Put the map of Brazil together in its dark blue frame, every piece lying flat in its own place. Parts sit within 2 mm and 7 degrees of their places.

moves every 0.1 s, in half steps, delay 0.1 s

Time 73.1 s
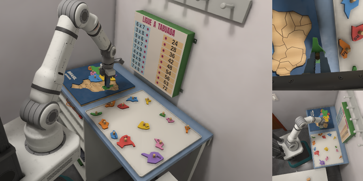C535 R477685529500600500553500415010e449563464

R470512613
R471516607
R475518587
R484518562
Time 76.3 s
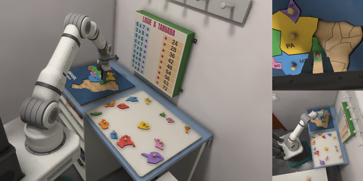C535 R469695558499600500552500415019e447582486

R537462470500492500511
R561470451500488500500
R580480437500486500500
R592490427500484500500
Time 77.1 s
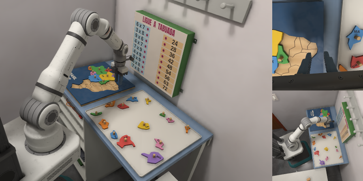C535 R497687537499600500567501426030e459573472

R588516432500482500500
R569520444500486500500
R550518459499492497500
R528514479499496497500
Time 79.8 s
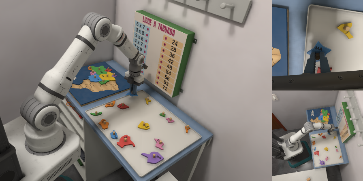C535 R517689523500600500577500437010e470574466

R427476583500494500500
R418492596500494500500
R414504599500494500500
R415512597500494500500
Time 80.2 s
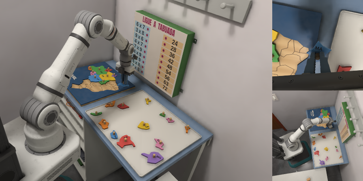C535 R501685541500600500580500440010e462575472

R421516591502494501500
R435518574502494501500
R453518552
R475514530
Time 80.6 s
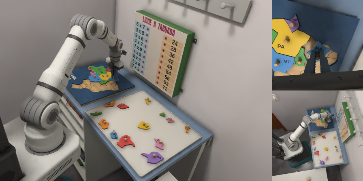C535 R485689558500600500582500443010e455582483

R489508512
hold
hold
hold
hold
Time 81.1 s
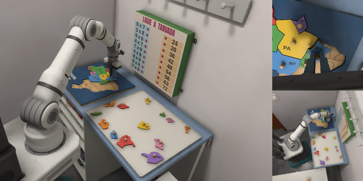C535 R483690561500600500582500443010e453585486

hold
R500508500
R500516500
R500522500
R500524500
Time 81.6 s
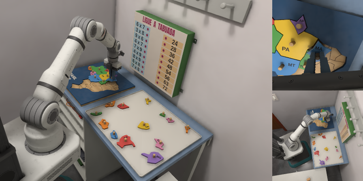C535 R483693561500600500582500443010e453585487

R501522498
R501520498
R500514500
R498508499
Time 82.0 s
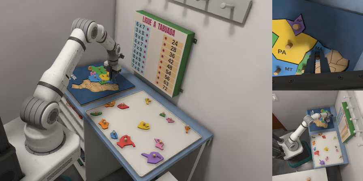C535 R483697561500600500582500443010e454588488

R498502499
hold
hold
R500500500500500500510
R500500500500500500509
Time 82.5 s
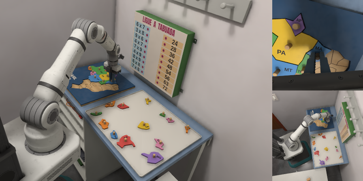C535 R483698561500600500582500443010e454588488

hold
R500500500
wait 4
R500492500
R500484500
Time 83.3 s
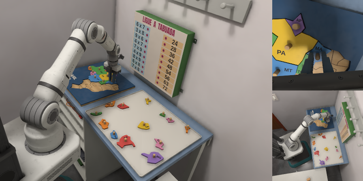C535 R483698561500600500582500443019e454588489

R501474498
R501466494
R502462476500498500500
R503462454500496500511
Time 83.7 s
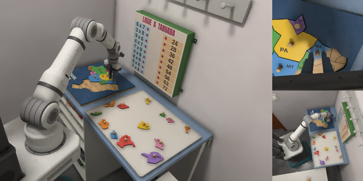C535 R483693560500600500582500443019e454585487

R505470428500494500500
R506480405500494500500
R508488390500494500500
R508494386498494499500
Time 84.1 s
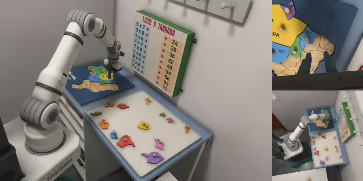C535 R484687546500600501584500447030e453574477

R508502386497492501500
R509508388499492502500
R509512388500494500500
R507516395498494499500
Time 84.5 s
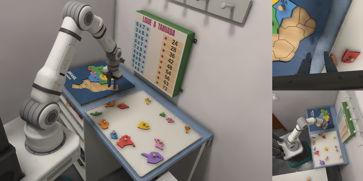C535 R486687522500600501587501451030e453564463

R505520416498494499500
R506520439
R503516465
R500510487
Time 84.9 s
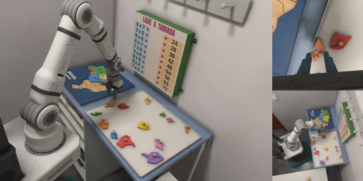C535 R487691503500600501589500454030e454560455

hold
R500500500500498500500
hold
hold
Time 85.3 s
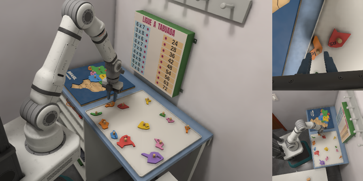C535 R487693502500600500589500455030e455560455

R500512500
R500524500
R500532500
R500532500500500500470
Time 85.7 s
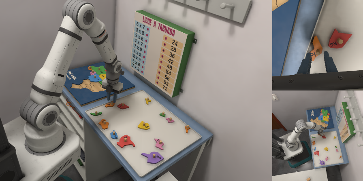C535 R487695501500600500589500455030e456561457

R498522499
R498510499
R500502500
hold
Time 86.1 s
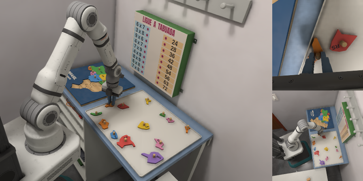C535 R487700502500600500589500455012e458563460

hold
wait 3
R501492498
R500482500
R499466502500502500500
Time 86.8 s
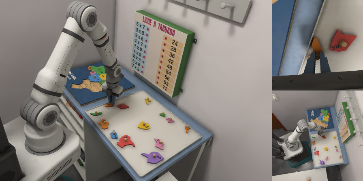C535 R488700501500600500589500455010e458563459

R499454506
R498450524500510500500
R495452547500518500500
R492462578499528502500
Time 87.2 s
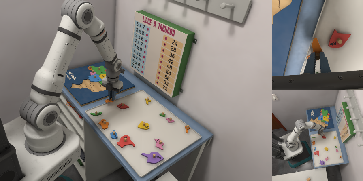C535 R487691504500600501588500452010e454560455

R491476600500538500500
R491492616500544500500
R489504620500544500500
R488512619502544501500
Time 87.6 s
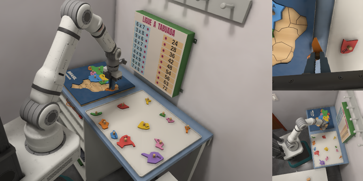C535 R485685524500600500572500431010e452564463

R489516612503542499500
R491518591503534499500
R494518565501524498500
R497514535500514500500
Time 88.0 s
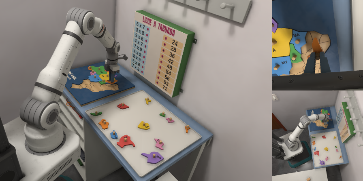C535 R483688547500600500549500413010e453575478

R500510513
hold
hold
hold
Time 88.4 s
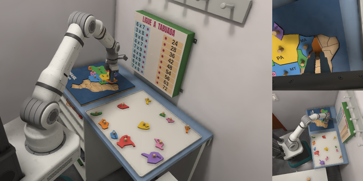C535 R482690551500600500543500410010e453579481

R500506500
R499514502
R497524501
R498526499
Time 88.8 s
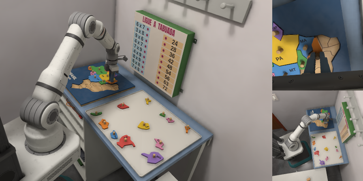C535 R482692552500600500544500410010e453579482

R501524498
R500518500
R500512500
R500508500
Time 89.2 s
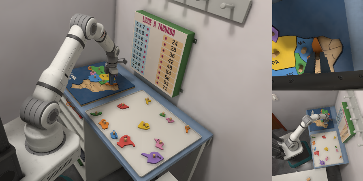C535 R482697552500600500544500410010e454582484

hold
hold
R498502499500500500510
R498502499500500500509
hold
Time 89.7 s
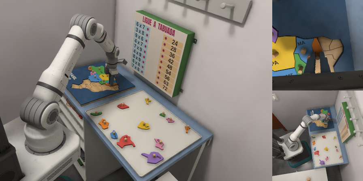C535 R482698552500600500544500410010e454582484

hold
hold
hold
R500492500
R501484498
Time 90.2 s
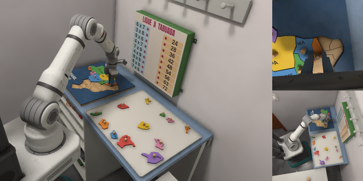C535 R482698552500600500544500410019e454582484

R503472499
R505466496500502500500
R520462484500504500500
R538462468500506500511
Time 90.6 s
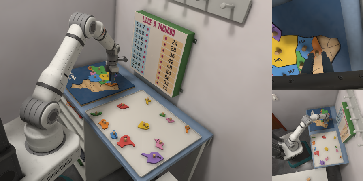C535 R483692551500600500543500410019e453580482

R560470448500510500500
R578480433500512500500
R590490424500514500500
R593496421500514500500
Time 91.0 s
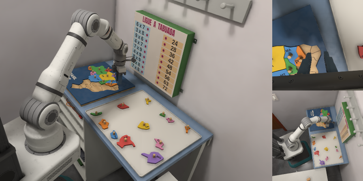C535 R497687539500600500536500407030e458575474

R593500421500514500500
R593500421500514500500
R593500421500516500500
R593500421498516499500
